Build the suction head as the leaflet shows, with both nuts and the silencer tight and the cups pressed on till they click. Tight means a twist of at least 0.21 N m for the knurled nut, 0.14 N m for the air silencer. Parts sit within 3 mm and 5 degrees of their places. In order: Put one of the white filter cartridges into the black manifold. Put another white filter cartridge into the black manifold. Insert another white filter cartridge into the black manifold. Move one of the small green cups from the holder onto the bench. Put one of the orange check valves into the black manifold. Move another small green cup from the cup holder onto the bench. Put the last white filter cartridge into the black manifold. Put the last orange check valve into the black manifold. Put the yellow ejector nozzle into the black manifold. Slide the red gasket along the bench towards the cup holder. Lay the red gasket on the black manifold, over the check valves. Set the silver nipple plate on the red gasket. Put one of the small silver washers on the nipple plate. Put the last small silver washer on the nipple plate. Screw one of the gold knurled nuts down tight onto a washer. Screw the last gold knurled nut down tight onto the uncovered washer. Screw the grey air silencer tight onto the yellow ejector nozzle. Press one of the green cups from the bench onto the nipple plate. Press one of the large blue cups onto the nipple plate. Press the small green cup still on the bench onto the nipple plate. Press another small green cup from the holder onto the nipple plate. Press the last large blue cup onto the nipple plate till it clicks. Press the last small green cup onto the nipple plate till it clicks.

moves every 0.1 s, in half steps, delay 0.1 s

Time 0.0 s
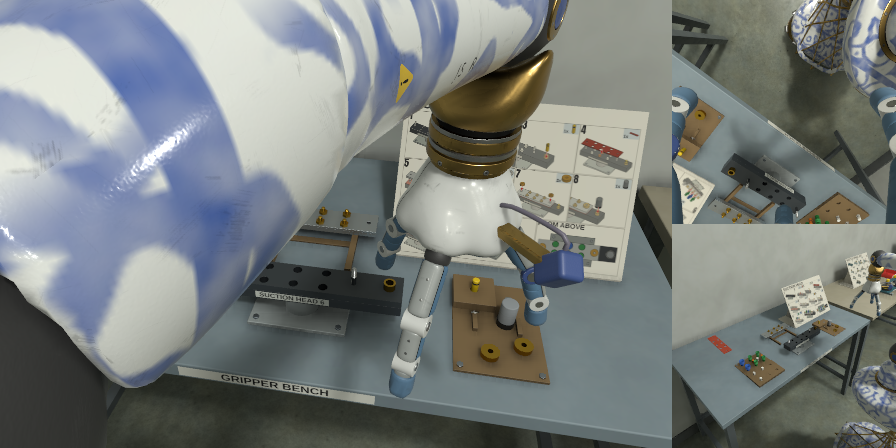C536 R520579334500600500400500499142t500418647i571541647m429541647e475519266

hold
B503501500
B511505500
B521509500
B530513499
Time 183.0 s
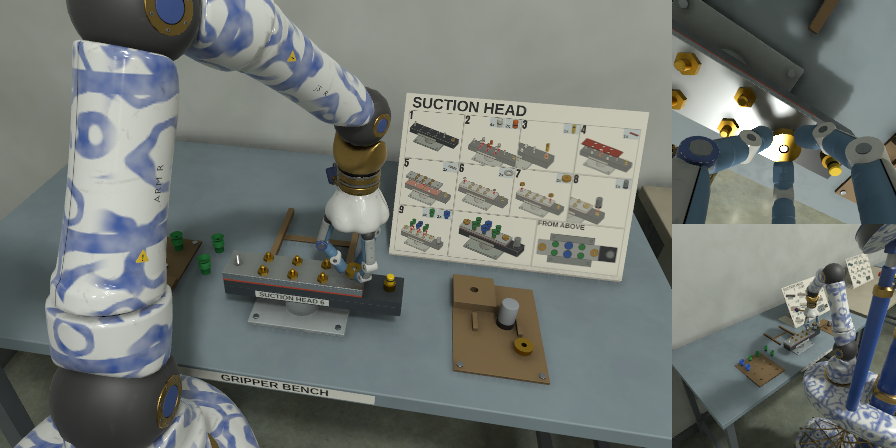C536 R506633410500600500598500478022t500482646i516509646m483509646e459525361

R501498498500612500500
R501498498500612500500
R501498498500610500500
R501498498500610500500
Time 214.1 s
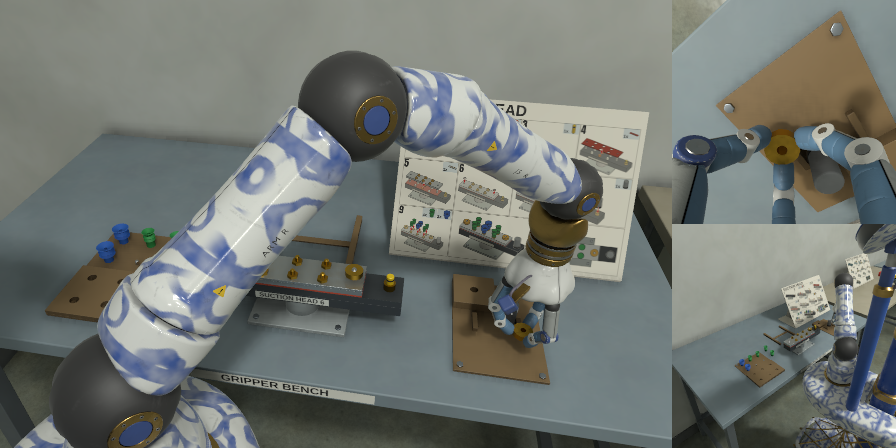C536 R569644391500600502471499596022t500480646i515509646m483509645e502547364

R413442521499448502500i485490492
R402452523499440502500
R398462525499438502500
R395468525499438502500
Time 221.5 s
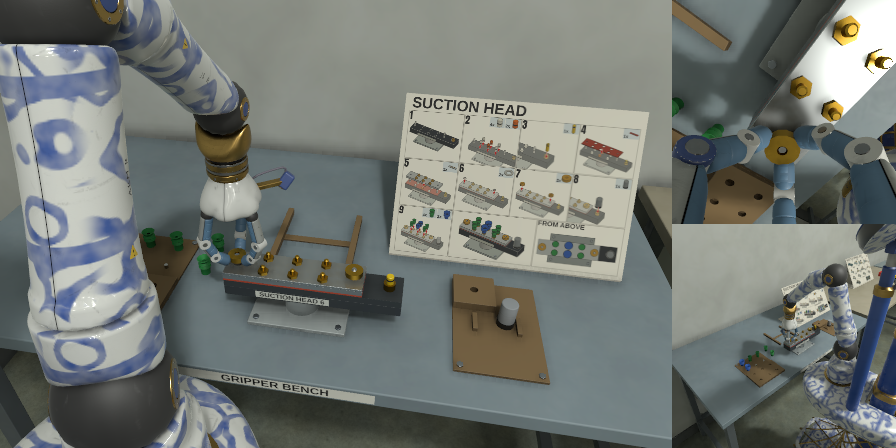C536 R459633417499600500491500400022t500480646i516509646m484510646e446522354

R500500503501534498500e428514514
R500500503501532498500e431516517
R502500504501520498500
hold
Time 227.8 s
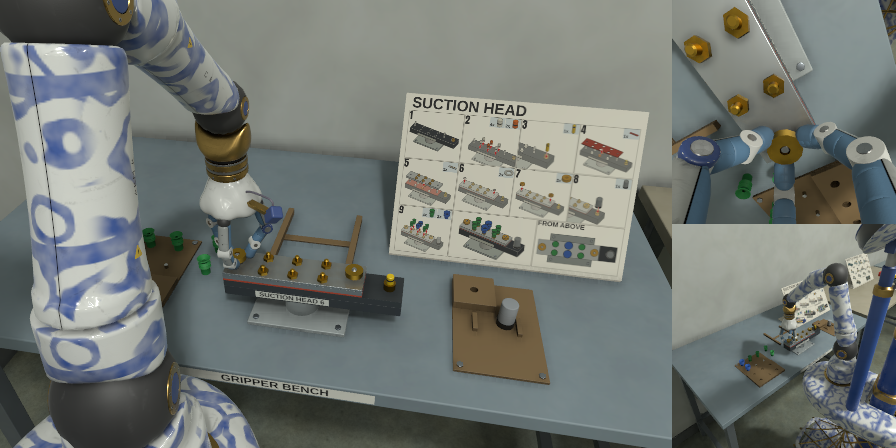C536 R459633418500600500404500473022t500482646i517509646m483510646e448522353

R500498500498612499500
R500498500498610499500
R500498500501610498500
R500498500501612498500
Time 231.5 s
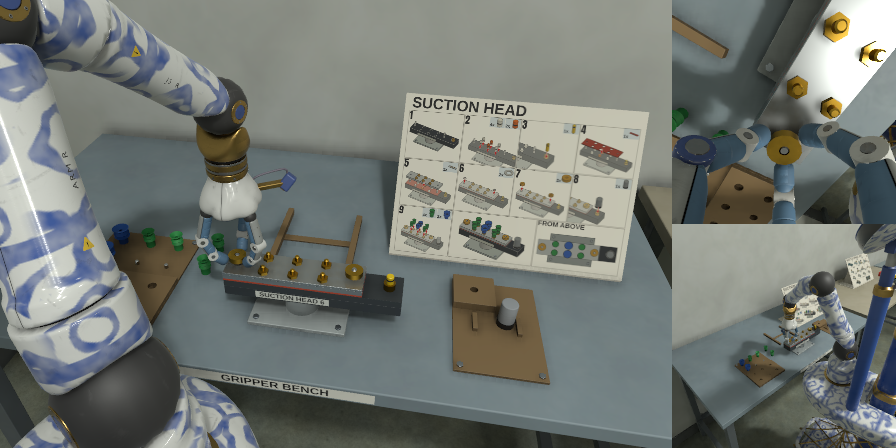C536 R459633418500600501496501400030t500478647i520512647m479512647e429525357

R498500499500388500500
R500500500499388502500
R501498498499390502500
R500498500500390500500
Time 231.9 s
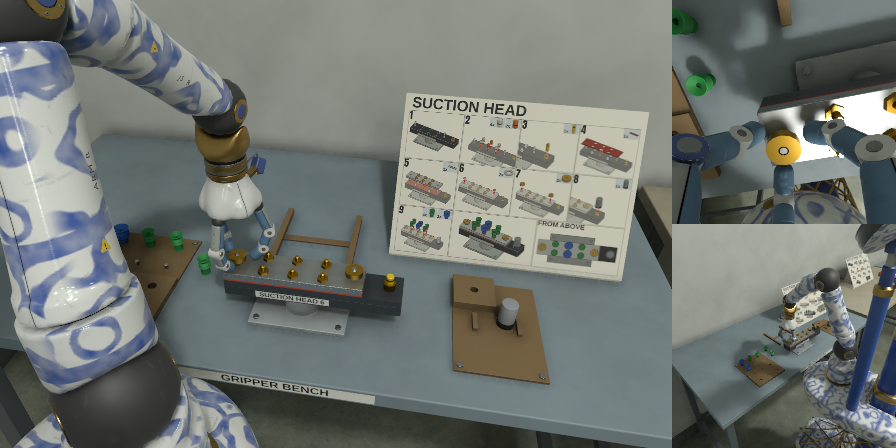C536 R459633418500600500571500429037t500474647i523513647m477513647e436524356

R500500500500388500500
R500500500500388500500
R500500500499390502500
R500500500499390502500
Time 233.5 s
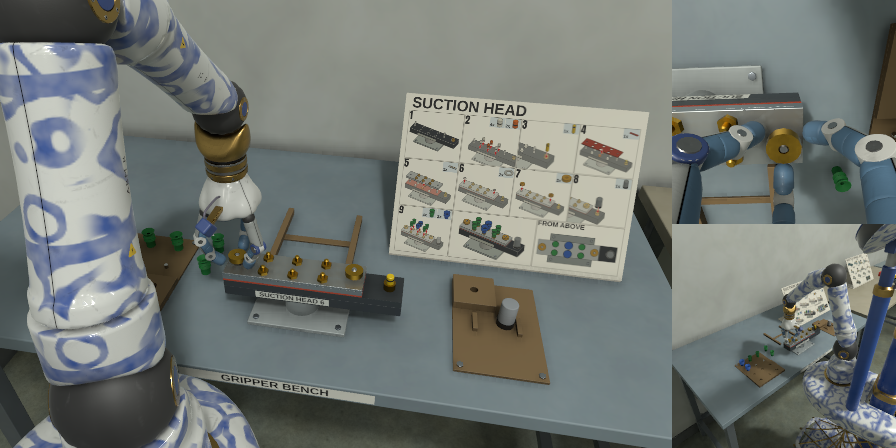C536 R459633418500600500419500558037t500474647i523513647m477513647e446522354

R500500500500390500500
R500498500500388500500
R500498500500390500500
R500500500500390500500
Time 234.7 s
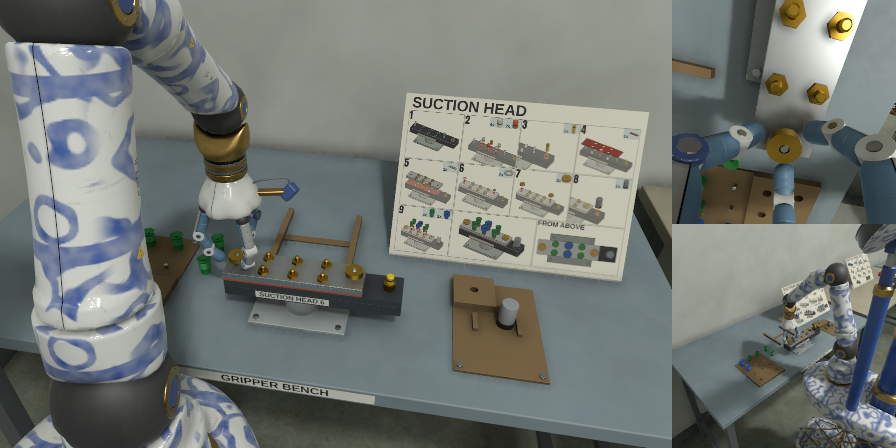C536 R459633418500600500456500410037t500474647i523513647m477513647e450522353

Ri495497500m505498500
Rt500506500i495497500m505497500
R500498500t500505500i495497500m504497500
Rt500501499i498499499m501499499
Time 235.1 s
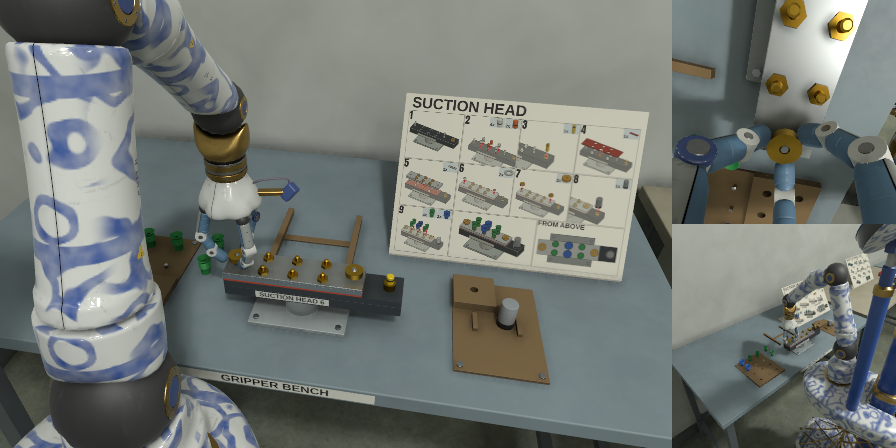C536 R459633418500600500456500410026t500480647i518510647m482511647e450522353

Rt500506497i491495495m508495496
Rt500512494i484491491m515491492
R500500500500508500500t500516492i480488488m519489489
R500498500500546500500
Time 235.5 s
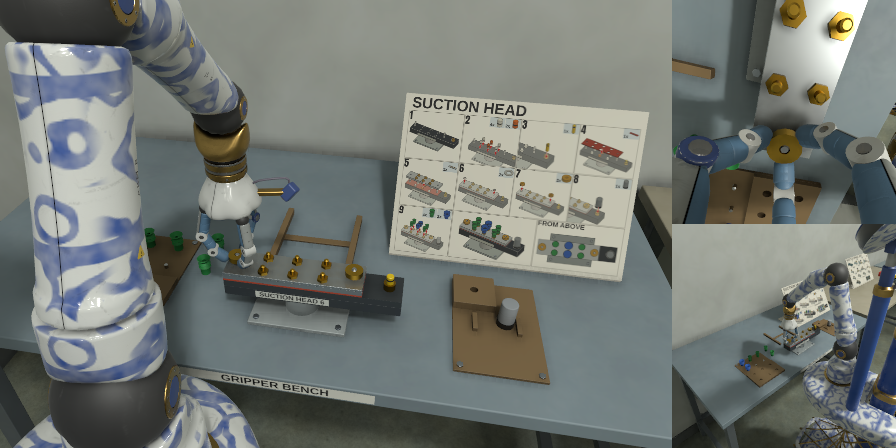C536 R459633418500600500455500411022t500481646i517510647m483509646e450522353

R500498500500586500500
R500498500500606500500
R501498498500612500500
R500498500500612500500
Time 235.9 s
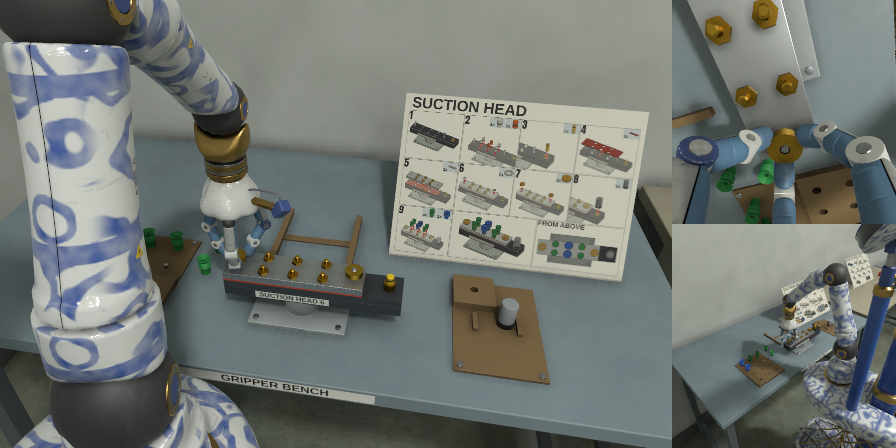C536 R459633418500600500411500454022t500481646i517509647m484509646e449522354

R500498500500612500500
R500498500498610499500
R498498499498610499500e486500502
R498498499500610500500
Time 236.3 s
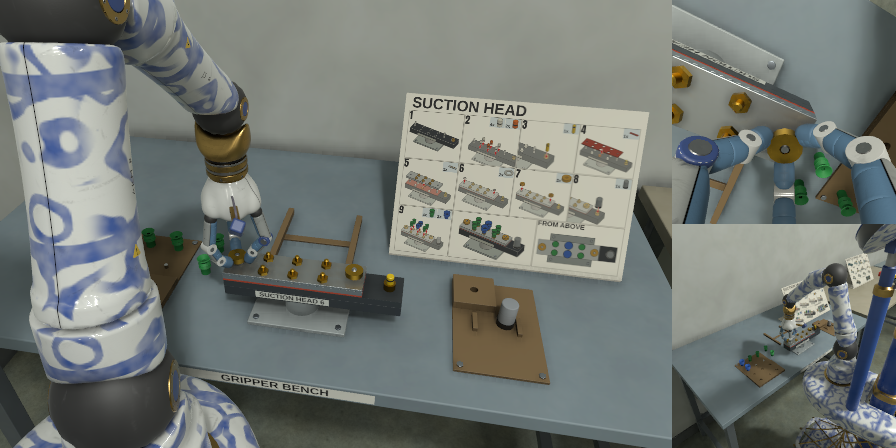C536 R459633418500600500406500534022t500481646i517509647m484509646e448522354

R498498499500612500500
R500498500500612500500
R500500500500610500500
R498500499501610498500
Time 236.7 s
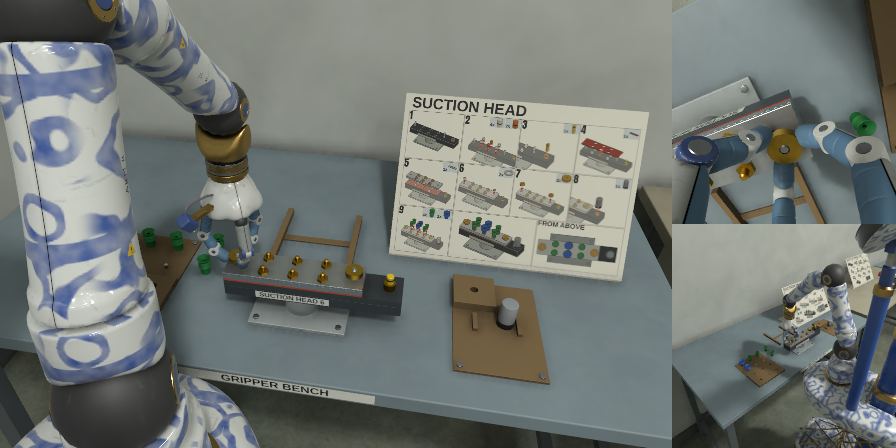C536 R459633418500600500453500588022t500481646i517509647m484509646e445522354

R497498500500612500500
R499498502500612500500
R499500502500610500500
R499500502500610500500i480490489m518492491
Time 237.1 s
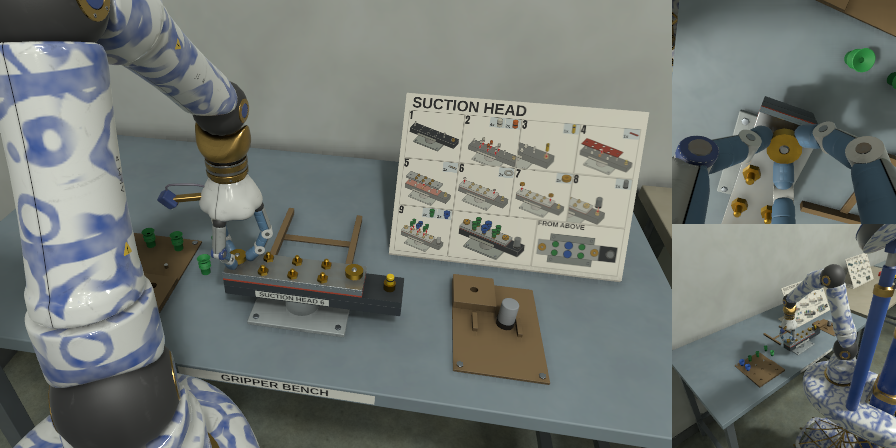C536 R459634418500600500542500591022t500481646i517509646m484509646e444522354

R499498502500612500500
R499498502500612500500e480504503
R499500502501612498500
R500500503500612497500
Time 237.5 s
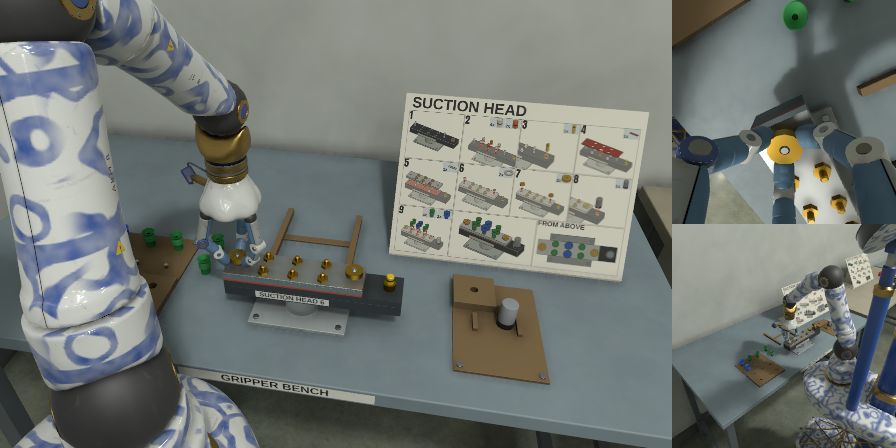C536 R459634418499600500595501531022t500482646i517509646m484510646e441523355

R500500503500610500500
R502500501500610500500
R502500501501612498500
R502500501501612498500
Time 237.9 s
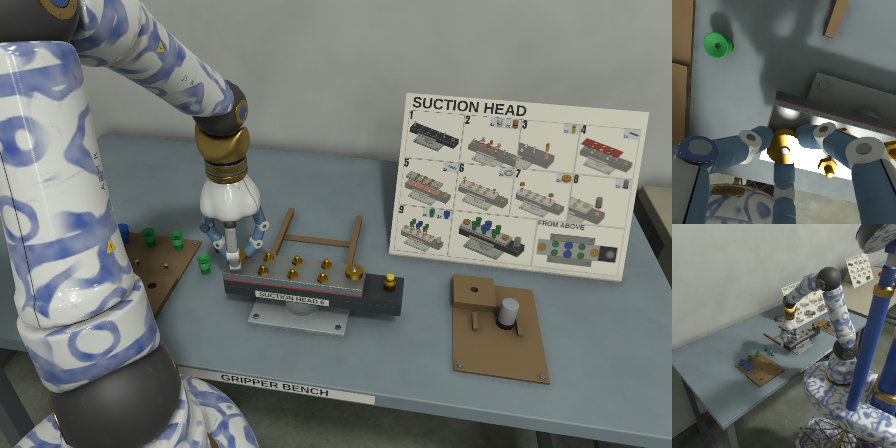C536 R459634418500600500587500451022t500482646i517509646m484510646e437523356

R502500501500612500500
R502500501500610500500
R502500501500610500500
R503500500500610500500
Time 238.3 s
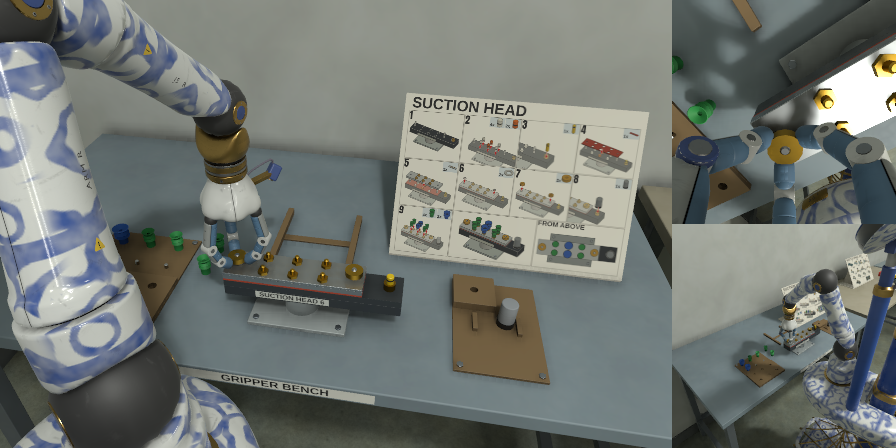C536 R459634418500600500523500403022t500482646i517510646m484510646e432525357

R503500500498604499500e439522515
R501498498500566497500
R500498500501524498500
hold
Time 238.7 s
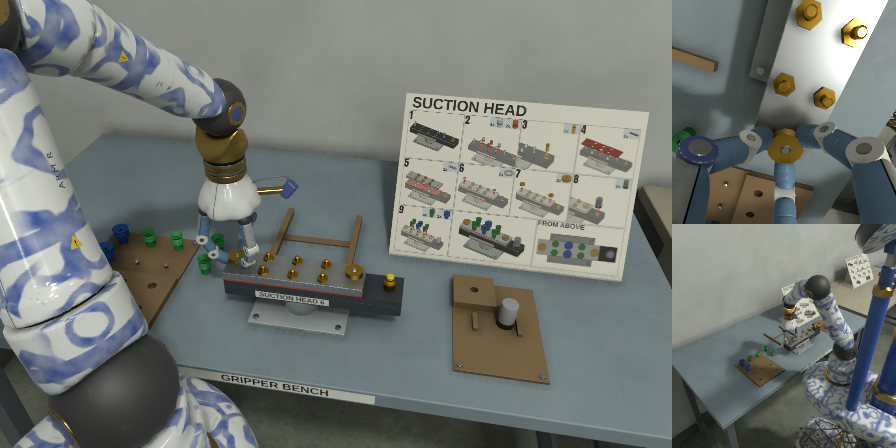C536 R459634418500600500464500407022t500482646i517509647m484510646e423528359

hold
Rt500511496i485491492m514493493e488506506
R503498500500500500500t500504499i495497498m505497498
Rt500499500i501500500m499500500e484508505
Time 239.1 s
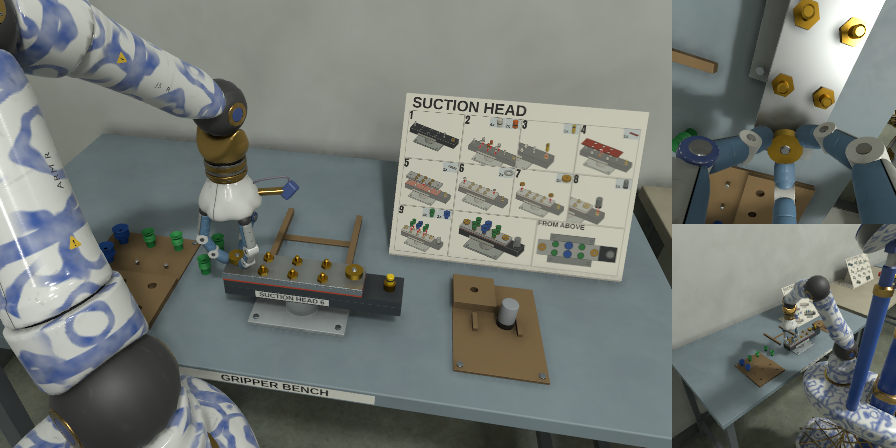C536 R459634418500600500464500407022t500482646i517509647m484510646e422528359

R503500500500492500500i501501500m499501500
R500500500500454500500t500498499m499501499
R501500498500412500500t500498500i502501500m499501500
R501500498500392500500t500495500i505502500m496503500
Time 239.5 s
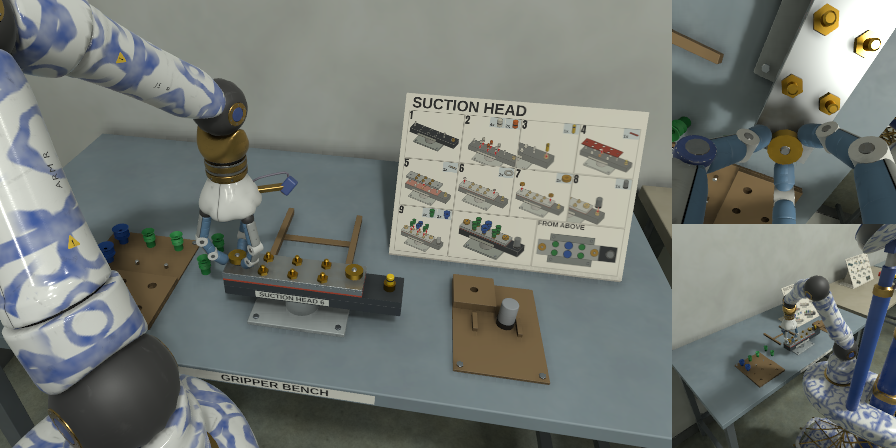C536 R459634418500600500486500401027t500479646i519511647m481511647e422528360

R500500500500388500500m496502500
R499500502500390500500t500496500
R500498500500390500500
R500498500500390500500
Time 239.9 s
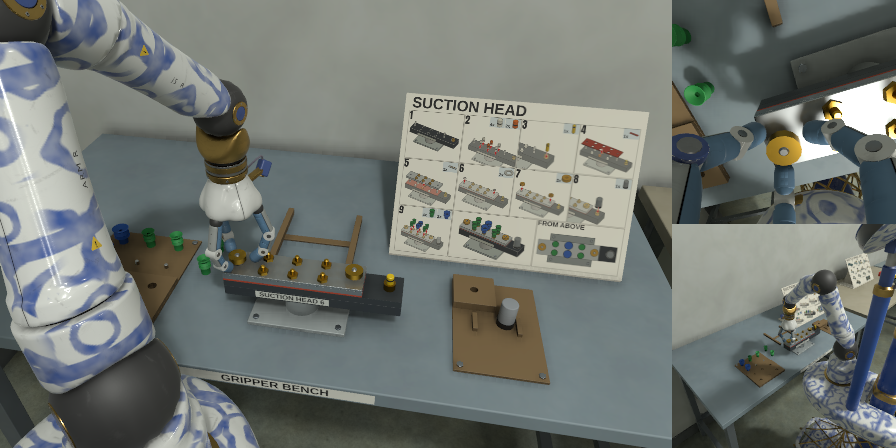C536 R459634418500600500563500422036t500474646i523513647m477513647e431525357

R500500500500388500500
R500500500500390500500i500500499
R500498500499390502500
R500500500499390502500
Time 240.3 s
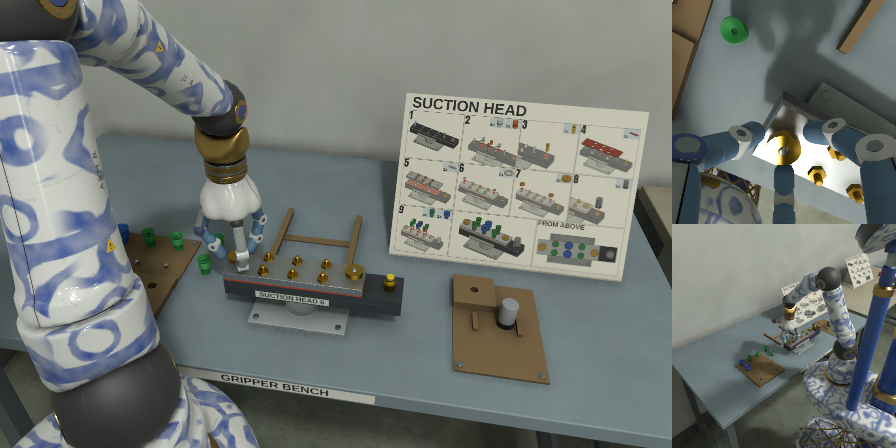C536 R459634418500600500600500493037t500474646i523513647m477513647e437523356

R500500500500388500500
R500500500500388500500
R498498499499390502500
R500500500499390502500
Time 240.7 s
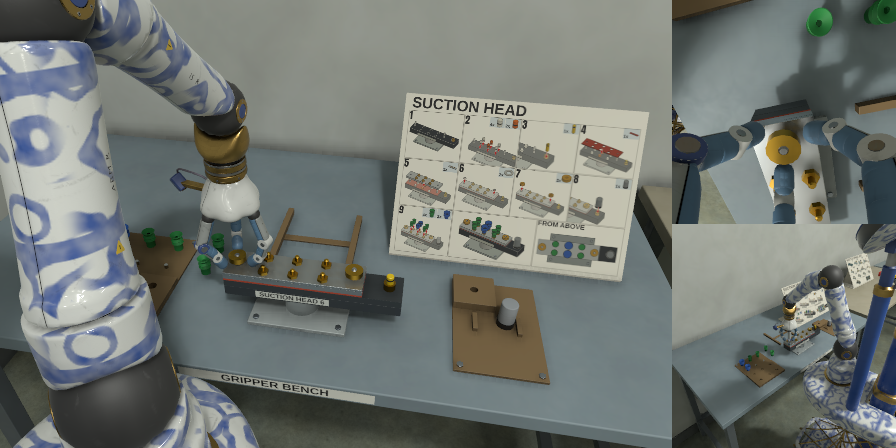C536 R459634418500600500572500569037t500474646i523513646m477513647e441523355

R500500500500390500500
R500500500500390500500
R500498500499390502500
R500498500499390502500
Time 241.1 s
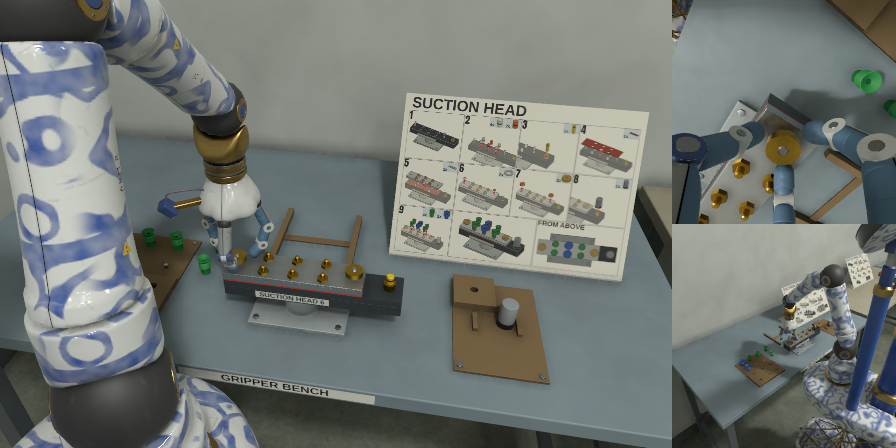C536 R459634418500600500499500600037t500474646i523513646m477513647e444522355

R500500500500388500500
R500500500500388500500
R500500500500390500500
R500500500499390502500
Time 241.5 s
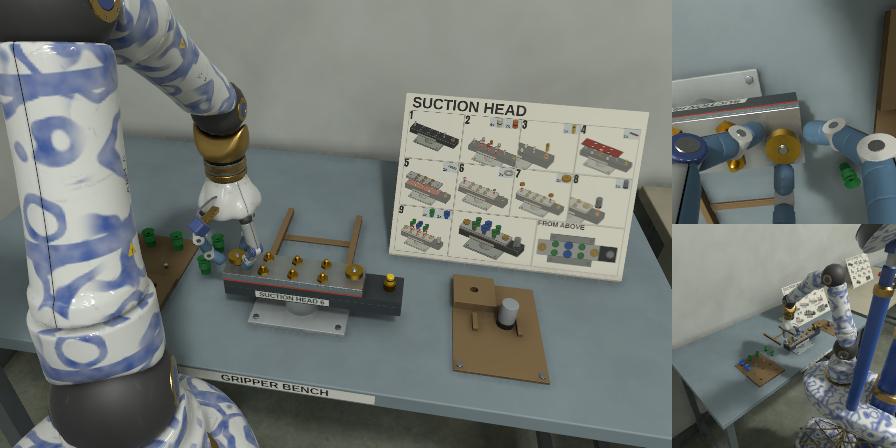C536 R459634418500600500432500574037t500474646i523513646m477513647e446522354

R500500500499390502500e501500498
R500498500502390501500
R500498500502390501500
R501500498500388500500
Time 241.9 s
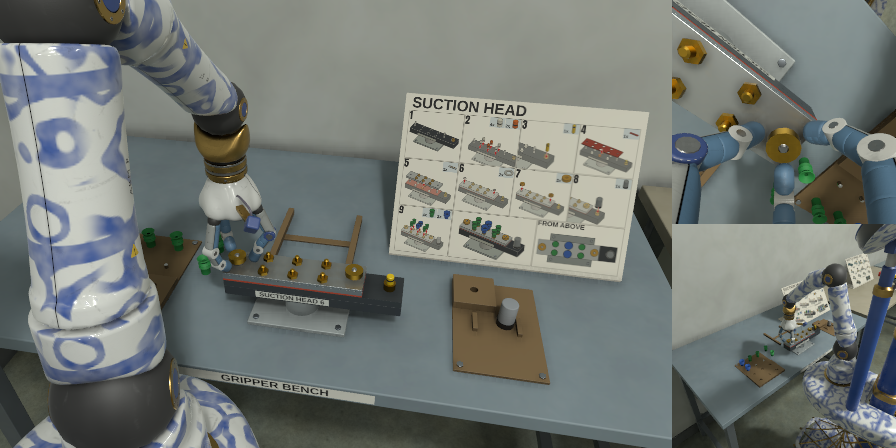C536 R459633418500600500400500490037t500474646i523513646m477513647e447522354

R500500500500388500500
R500500500500390500500
R500498500500396500500
R500500500500434500500
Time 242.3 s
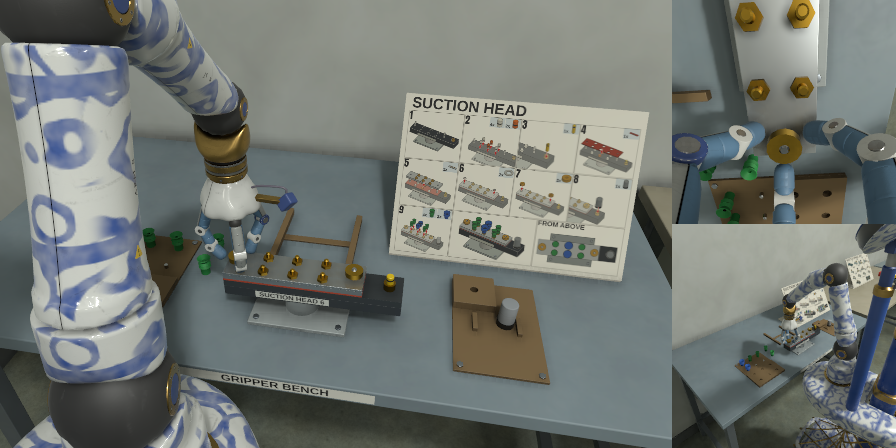C536 R459634418500600500439500420037t500474646i523513646m477513647e449522354

hold
hold
hold
R500498500t500504500i496498500m504497500
hold
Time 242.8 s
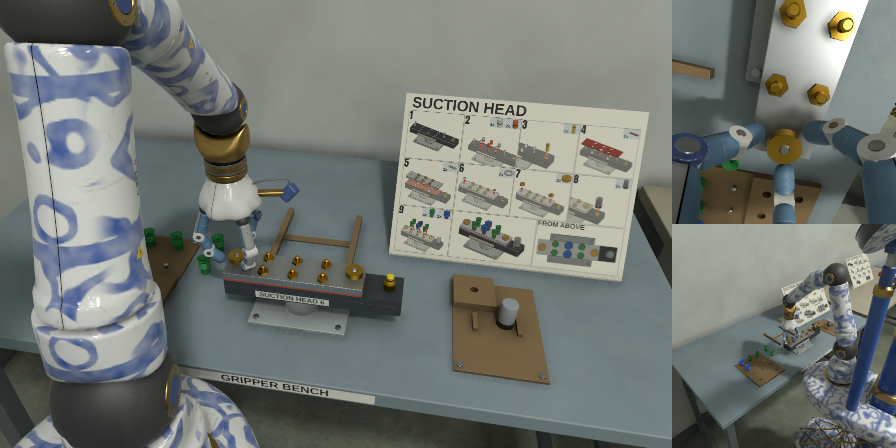C536 R459634418500600500456500410037t500474646i523513646m477513647e449522354

Rt500504500m504498500
Rt500504500i496498500m504498500
Rt500504500i496498500m504498500
Rt500504500m504498500
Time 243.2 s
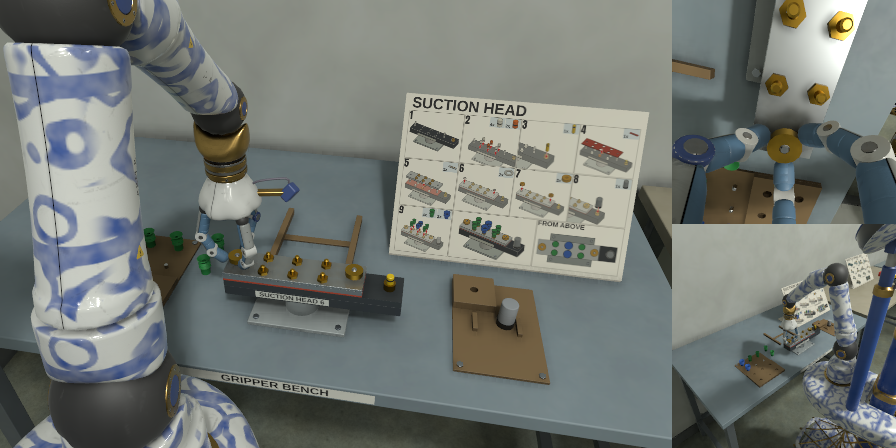C536 R459633418500600500456500410026t500479646i519510646m482510647e449522354

Rt500502499i497499499m503498499
R500500500500506500500t500508496i490495495m510494494
R500500500500546500500t500513494i483491491m517490490
R500500500500588500500t500515493i482489489m518489489
R500500500500606500500i482490490
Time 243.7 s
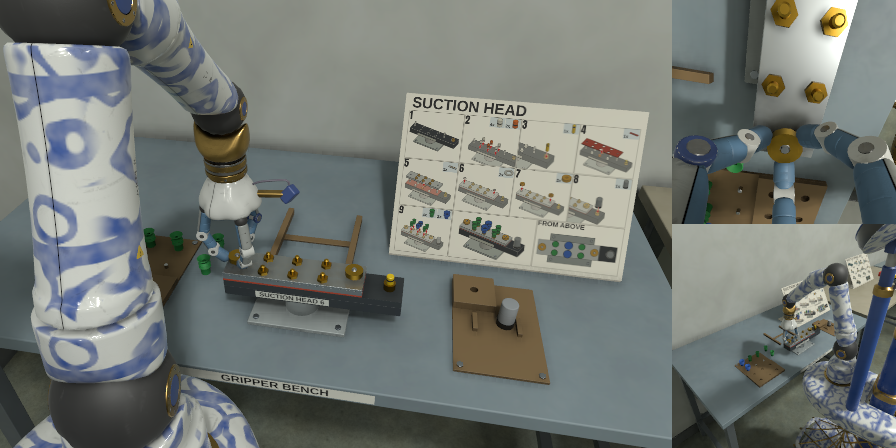C536 R459633418500600500444500417023t500481646i517510646m484509646e449522354

R501498498500610500500m517491490
R498498499500610500500
R498500499500612500500
R498498499500612500500
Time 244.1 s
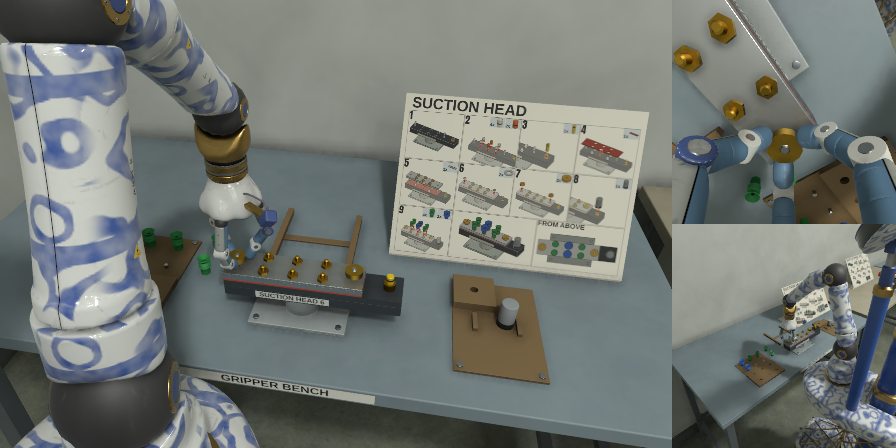C536 R459634418500600500401500483022t500481646i517509646m484508646e448522354

R498498499498610499500e486500502
R498498499498610499500
R498498499500612500500
R498498499500612500500
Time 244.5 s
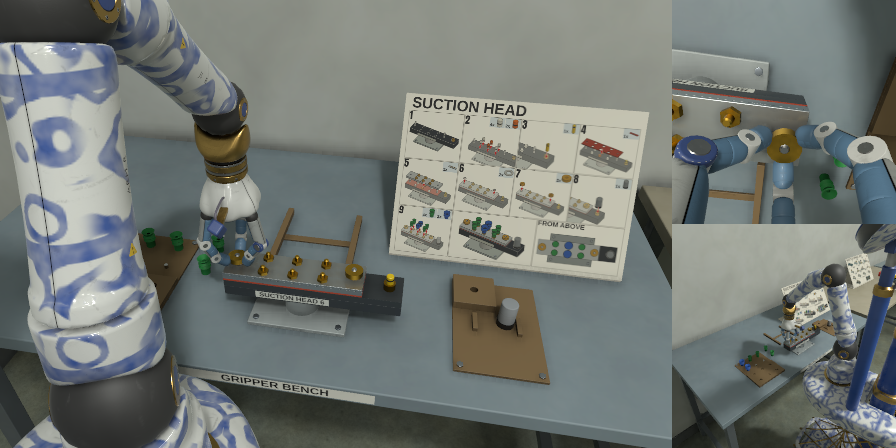C536 R459634418500600500421500561022t500481646i517509646m484508646e446522354

R497498500500610500500
R497498500500610500500
R497498500500612500500
R497498500500612500500
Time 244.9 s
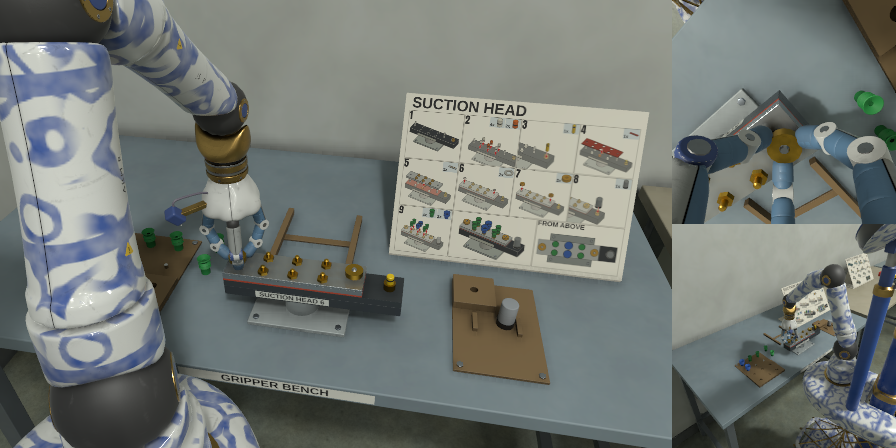C536 R459634418500600500491500600022t500481646i517509646m484508646e444522354

R497498500501612498500
R499498502501610498500e482502501
R499498502500610500500i483489490m518492490
R499498502500610500500
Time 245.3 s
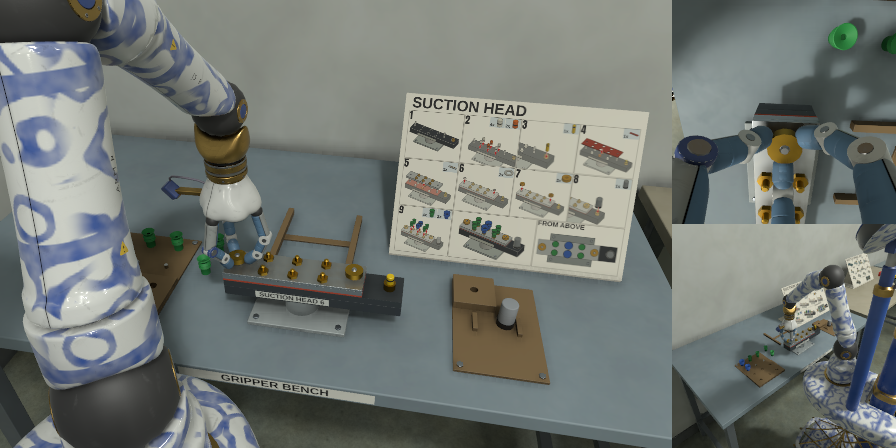C536 R459634418500600500568500574022t500481646i517510646m484508646e441523355

R499498502501612498500
R499498502501612498500
R499498502500612500500
R500498503500610500500
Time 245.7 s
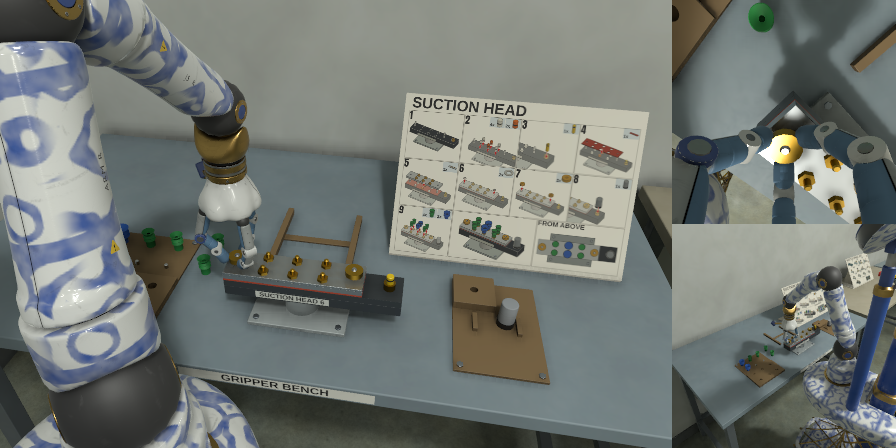C536 R459634418500600500600500500022t500481646i517509646m484509646e438523355

R500498503501610498500
R502498501501610498500e469506505
R502498501500610500500
R502498501500612500500
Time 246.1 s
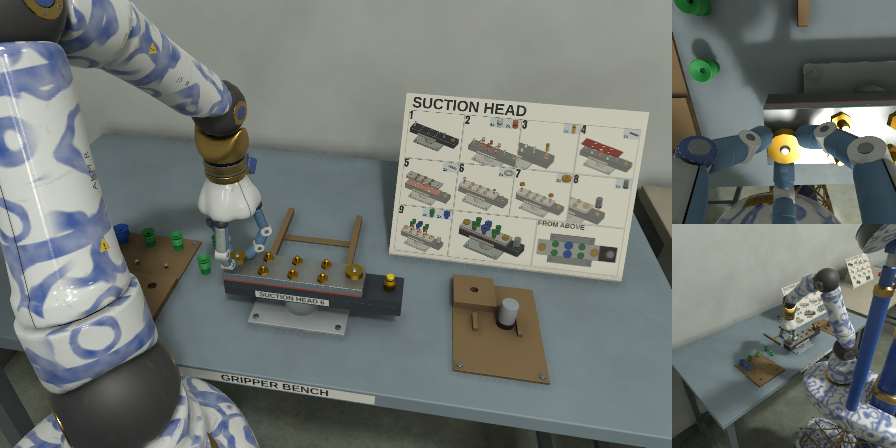C536 R459634418500600500568500427022t500481646i517509646m484509646e433524356

R502498501500612500500
R500498500498610499500
R500498500498602499500e439526515
R502498501501566498500
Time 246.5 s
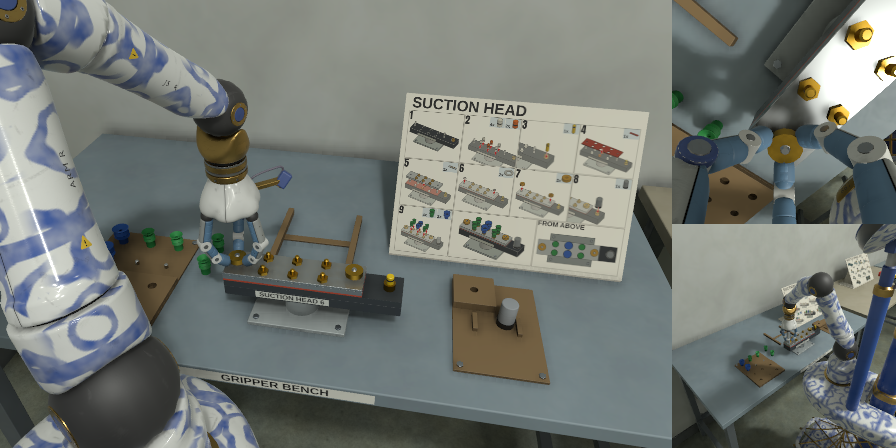C536 R459634418499600500492500400022t500481646i517509646m484509646e425527359

hold
hold
hold
Rt500507497i490494496m509495496e488506503
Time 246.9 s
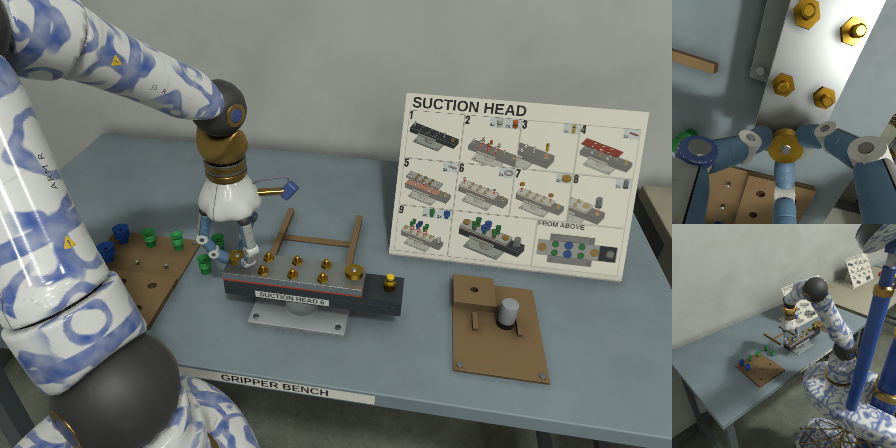C536 R459634418500600500463500407022t500482646i518509646m484510646e420529360

R501498498500500500500t500499500i499500500m500500501
Ri501500500m499500500e485508504
R501498498500492500500t500499500i501500500m499501500
R500498500500456500500t500499500i502501500m499501499
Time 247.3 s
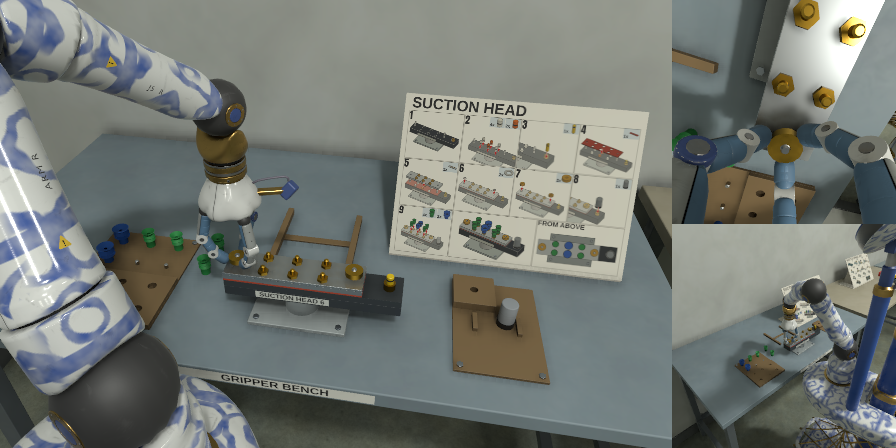C536 R459634418500600500463500407025t500479646i518510647m483510647e417531361

R500500500499420502500t500498499i502501499m499501499
R501500498499402502500t500495500i504502500m496503500
R500500500500396500500i503502500m496503500
R500500500500398500500m497502500
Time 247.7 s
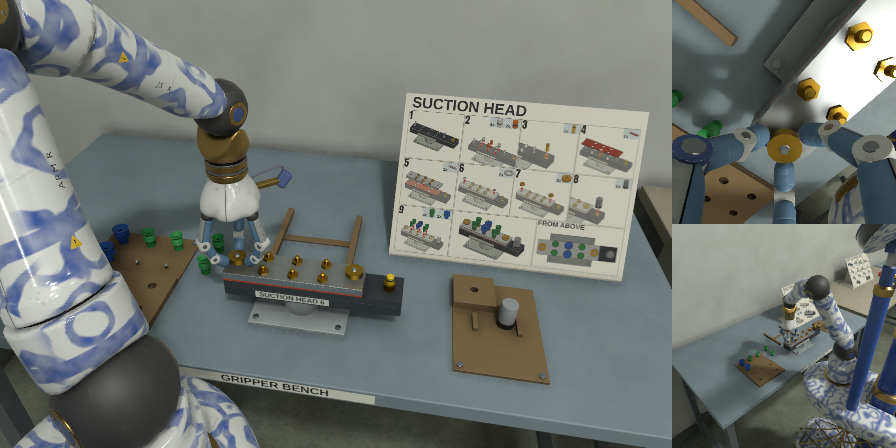C536 R459634418499600500513500401030t500477646i521511646m481512646e424528359

R500500500500398500500
R500498500500398500500t500499500m499500500
R500498500500396500500
R500500500500396500500
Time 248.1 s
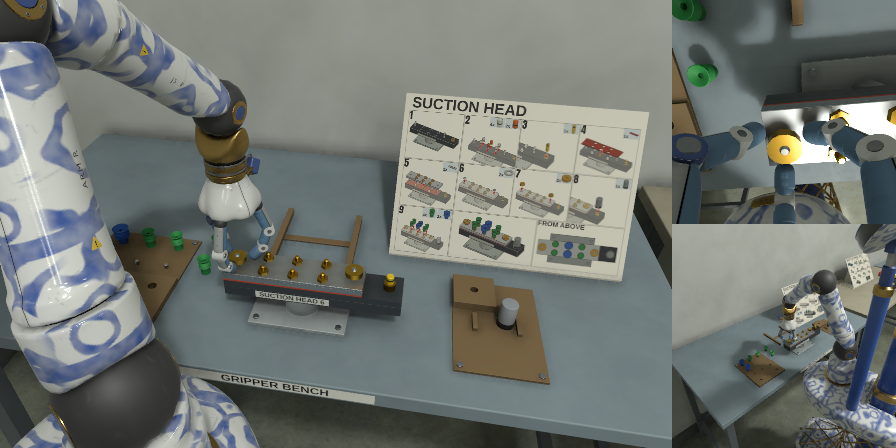C536 R459634418500600500578500437036t500474646i523513646m478514646e432525357

R500500500499398502500
R500500500499398502500
R500500500502398501500
R500500500502398501500
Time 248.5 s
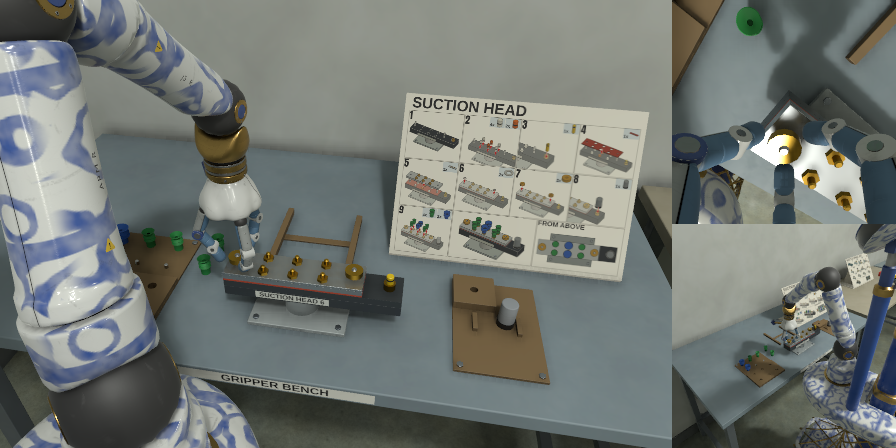C536 R459634418500600500600500509037t500474646i523513646m477513646e437523356

R500498500499398502500
R500498500499398502500
R500500500500398500500
R500500500500398500500
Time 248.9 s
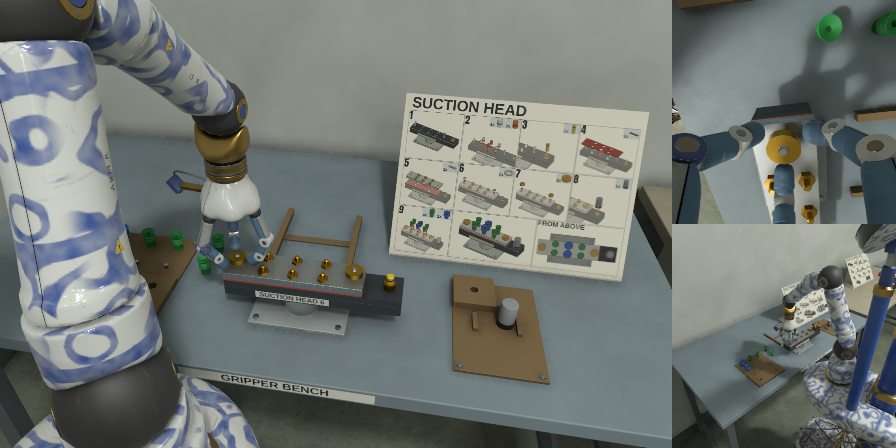C536 R459634418500600500565500576037t500474646i523513646m477513646e441523355

R500500500500398500500
R500500500500398500500
R498500499499398502500
R500500500499398502500
